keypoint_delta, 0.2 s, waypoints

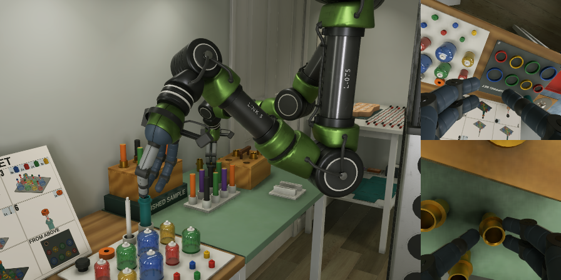R 8 503 1607, -1 99 -10, -11 -11 -99, 25, tips 0 -22 145, 12 21 146, -12 20 147. L -108 269 726, -28 96 3, -29 -5 -95, 25, tips 0 21 145, 12 -21 146, -12 -20 146. Base. Camera 554, 0 25 97, 100 0 0

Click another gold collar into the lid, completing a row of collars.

R500504500498498477503503523t500510497i500493498m500492497 L500500500501500505499500496t500500500i500500500m500500500 B500500500
